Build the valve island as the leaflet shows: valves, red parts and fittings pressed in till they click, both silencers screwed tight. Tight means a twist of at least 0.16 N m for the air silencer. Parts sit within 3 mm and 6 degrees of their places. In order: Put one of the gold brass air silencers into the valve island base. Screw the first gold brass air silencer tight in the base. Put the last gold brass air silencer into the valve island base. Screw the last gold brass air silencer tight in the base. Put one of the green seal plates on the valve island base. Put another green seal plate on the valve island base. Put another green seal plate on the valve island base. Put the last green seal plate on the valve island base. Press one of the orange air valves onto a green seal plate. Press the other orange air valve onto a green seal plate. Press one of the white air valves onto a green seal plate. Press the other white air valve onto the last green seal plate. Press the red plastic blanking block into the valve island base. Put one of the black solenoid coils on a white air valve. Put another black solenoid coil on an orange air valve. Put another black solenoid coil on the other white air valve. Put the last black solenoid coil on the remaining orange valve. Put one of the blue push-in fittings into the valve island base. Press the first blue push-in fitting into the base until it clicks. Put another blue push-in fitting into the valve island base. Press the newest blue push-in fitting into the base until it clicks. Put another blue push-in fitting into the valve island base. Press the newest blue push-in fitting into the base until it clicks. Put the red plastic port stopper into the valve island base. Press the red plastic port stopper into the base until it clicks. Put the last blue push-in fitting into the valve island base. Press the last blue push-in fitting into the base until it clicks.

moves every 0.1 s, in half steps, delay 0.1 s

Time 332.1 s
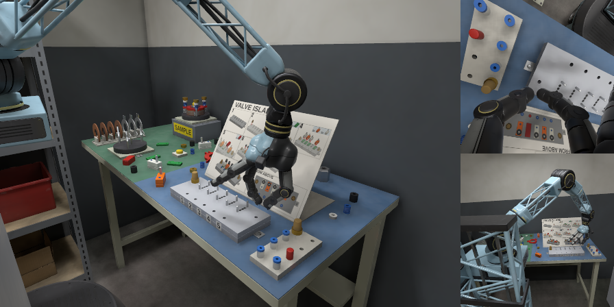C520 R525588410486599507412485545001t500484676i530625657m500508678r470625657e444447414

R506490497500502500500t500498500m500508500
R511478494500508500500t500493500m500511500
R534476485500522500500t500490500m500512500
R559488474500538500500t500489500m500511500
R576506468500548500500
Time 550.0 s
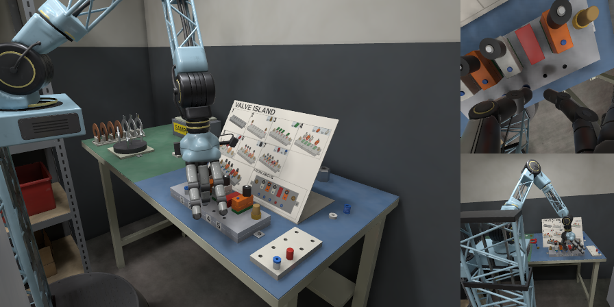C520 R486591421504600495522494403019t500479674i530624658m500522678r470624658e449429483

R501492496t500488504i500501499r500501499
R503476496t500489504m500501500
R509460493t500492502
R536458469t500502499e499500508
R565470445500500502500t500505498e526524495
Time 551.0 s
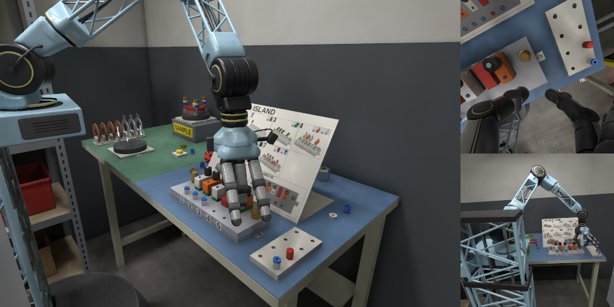C520 R513583398502600494522494403027t500474676i530625657m500524678r470625657e461441476

R596512415500500500500
R590516420
R580520429500500498500e541570440
R558526450502500498500e531560456
R535530471e520542469
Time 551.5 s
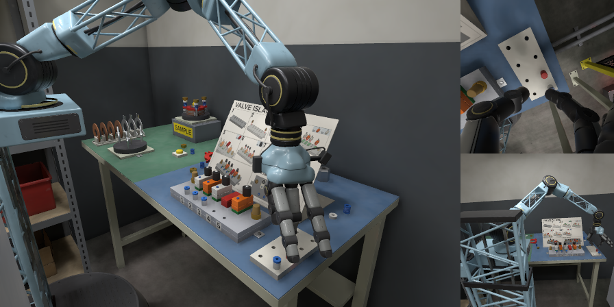C520 R535587379500600495522495403027t500474676i530625657m500524678r470625657e473460461

R515520488500500498500e508518485
hold
hold
hold
R500522500
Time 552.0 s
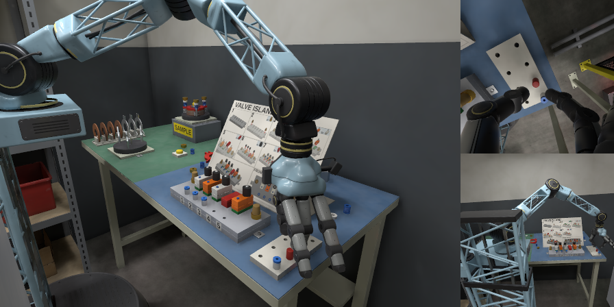C520 R536590377501600495522495403027t500474676i530625657m500524678r470625657e474462459

R500542500
R500554500
R500546502
R498528502
hold
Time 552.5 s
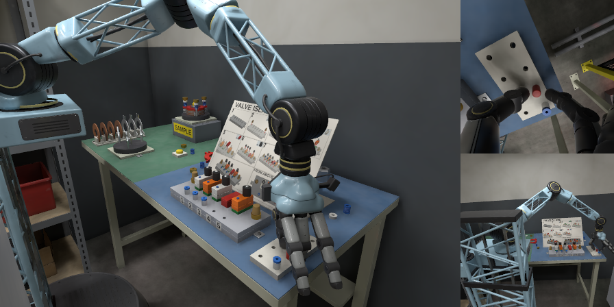C520 R537600377501600495522495403026t500474676i530625657m500524678r470625657e476468457

R500502498
hold
Rt500501500m500498500
Rt500504500m500494500
R500504498
Rt500504500m500494499
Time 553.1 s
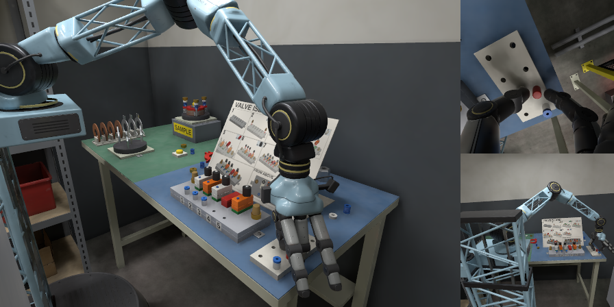C520 R537600377501600495522495403020t500476676i530625657m500520678r470625657e476468456

R498504498t500504500m500494499
Rt500504500m500495500
Rt500504500m500496500
Rt500501500m500498499
Rt500505498i500495504m500491496r500495504
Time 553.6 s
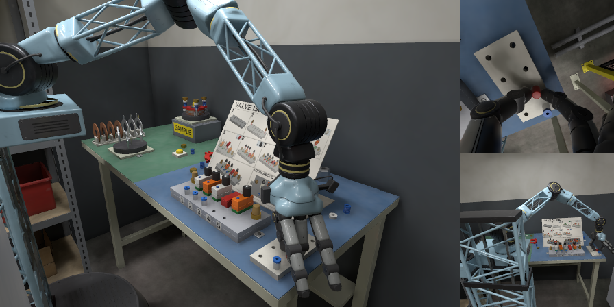C520 R536600377501600496522495403013t500479676i530625657m500515678r470625657e476468456

R500502498t500509496i500493506m500485493r500493506
R500498498t500510496i500493506m500484493r500493506
R498482500t500510496i500492506m500484493r500492506
R493464505t500506498i500492506m500489496r500492506
R468452518t500503499i500492506m500494498r500492506e482454529
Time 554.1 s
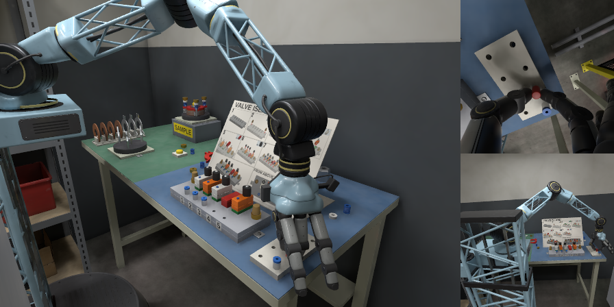C520 R536597377501600495522495403010t500480675i530614665m500514677r470614665e475465457

R442452534i500492505r500492505e471436544
R418460555i500492505r500492505e461424554
R404470567t500505499i500492505m500491497r500492504e455422556
R399480578t500506498i500492504m500490496r500492504e451426561
R404484585t500508497i500494503m500488495r500493504e449430561
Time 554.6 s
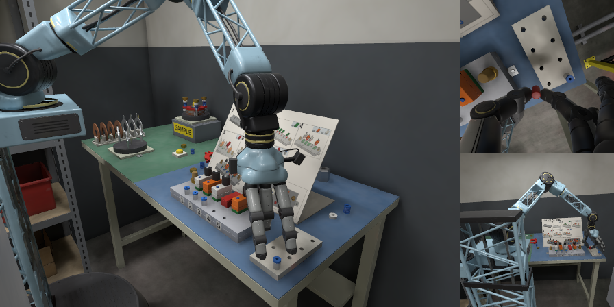C520 R515588391502600495522495403011t500480675i530602673m500514677r470602673e465446470

R409488593t500509497i500496502m500487495r500493503e447436561
R416492596t500510497i500495502m500485494e447444559
R425500592t500510496m500484493e453456557
R440508584
R463524557
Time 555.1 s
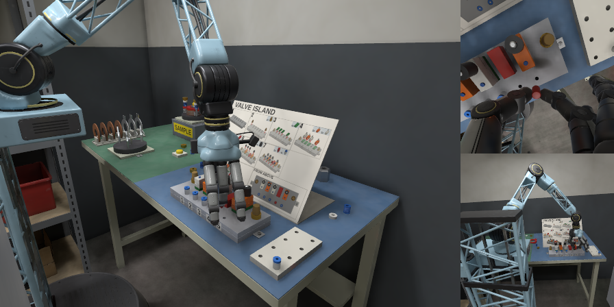C520 R495587414502600495522494403010t500480675i530595676m500514677r470595676e452432484

R482534529
R495526509t500509497m500485494
Rt500505499m500491497r500499501
Rt500503499m500493497r500501500
Rt500504499i500501499
